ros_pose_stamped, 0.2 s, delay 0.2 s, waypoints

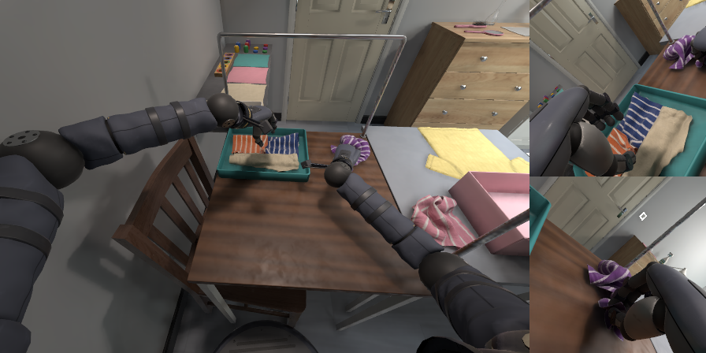R 665 -333 810, 38 -37 -85, 78 -36 51, 0, tips 15 44 122, 20 57 124, 4 55 124, -12 53 122, -27 55 110. L 661 -48 947, 22 -17 -96, -75 60 -27, 45, tips 15 -17 124, 22 -76 125, 4 -77 125, -13 -77 122, -28 -80 109. Base. Head -4 48. Camera 129 -6 1348, 67 -5 -74, -7 -100 0
right_pose: {position: {x: 0.6652, y: -0.3334, z: 0.8099}, orientation: {x: 0.823, y: 0.496, z: 0.072, w: 0.268}}
right_gripper: {position: 0.0000}
right_thumb: {thumb_x: 0.0155, thumb_y: 0.0443, thumb_z: 0.1216}
right_index: {index_x: 0.0205, index_y: 0.0570, index_z: 0.1244}
right_middle: {middle_x: 0.0037, middle_y: 0.0549, middle_z: 0.1237}
right_ring: {ring_x: -0.0124, ring_y: 0.0531, ring_z: 0.1219}
right_little: {little_x: -0.0273, little_y: 0.0550, little_z: 0.1095}
left_pose: {position: {x: 0.6615, y: -0.0480, z: 0.9467}, orientation: {x: -0.432, y: 0.891, z: -0.124, w: 0.062}}
left_gripper: {position: 0.0448}
left_thumb: {thumb_x: 0.0153, thumb_y: -0.0167, thumb_z: 0.1240}
left_index: {index_x: 0.0215, index_y: -0.0764, index_z: 0.1252}
left_middle: {middle_x: 0.0038, middle_y: -0.0767, middle_z: 0.1254}
left_ring: {ring_x: -0.0128, ring_y: -0.0774, ring_z: 0.1219}
left_little: {little_x: -0.0278, little_y: -0.0797, little_z: 0.1094}
base: {forward: 0.0000, left: 0.0000, turn_left: 0.000}
head: {pan: -0.071, tilt: 0.838}

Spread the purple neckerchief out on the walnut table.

right_pose: {position: {x: 0.6669, y: -0.3245, z: 0.8382}, orientation: {x: 0.842, y: 0.476, z: 0.090, w: 0.236}}
right_thumb: {thumb_x: 0.0167, thumb_y: 0.0491, thumb_z: 0.1197}
right_index: {index_x: 0.0202, index_y: 0.0522, index_z: 0.1227}
right_middle: {middle_x: 0.0037, middle_y: 0.0542, middle_z: 0.1234}
left_pose: {position: {x: 0.6617, y: -0.0482, z: 0.9470}, orientation: {x: -0.432, y: 0.891, z: -0.128, w: 0.060}}
left_gripper: {position: 0.0443}
left_thumb: {thumb_x: 0.0146, thumb_y: -0.0172, thumb_z: 0.1240}
left_index: {index_x: 0.0214, index_y: -0.0756, index_z: 0.1252}
left_middle: {middle_x: 0.0039, middle_y: -0.0762, middle_z: 0.1253}
left_ring: {ring_x: -0.0128, ring_y: -0.0772, ring_z: 0.1219}
left_little: {little_x: -0.0280, little_y: -0.0790, little_z: 0.1094}
base: {forward: 0.0000, left: 0.0000, turn_left: 0.001}
